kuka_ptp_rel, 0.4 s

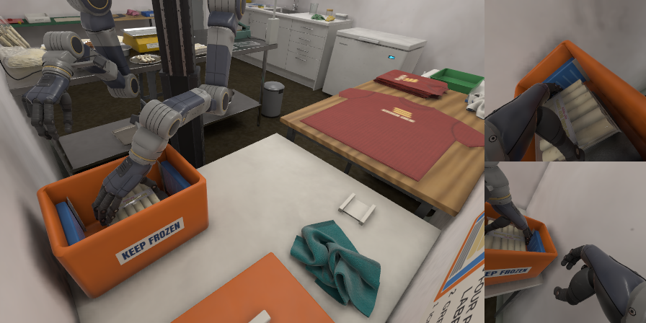R joints 38 -5 -34 131 1 -73 -4, 438 -204 252, 30 0 -96, 96 -1 30, 46, tips 15 17 124, 24 77 125, 6 77 125, -10 40 66, -22 39 59. L joints -15 34 -3 67 22 -71 -36, 562 -17 125, -1 1 -100, -61 79 1, 96, tips 16 22 118, 22 -115 119, 3 -114 122, -13 -115 117, -28 -104 102. Torso joints 697. Base. Camera 977 235 597, -78 5 -62, 2 100 5

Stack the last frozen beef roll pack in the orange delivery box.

L: PTP_REL {A1 -0.05, A2 -0.75, A3 0.03, A4 -2.42, A5 0.40, A6 2.93, A7 -1.28}
L: SET_thumb({thumb_x 2.9, thumb_y 6.3, thumb_z -0.5})
L: SET_index({index_x -0.5, index_y -4.2, index_z -1.4})
L: SET_middle({middle_x 0.1, middle_y -4.0, middle_z 0.1})
L: SET_ring({ring_x -0.4, ring_y -4.5, ring_z -1.3})
L: SET_little({little_x 0.0, little_y -0.4, little_z -1.1})
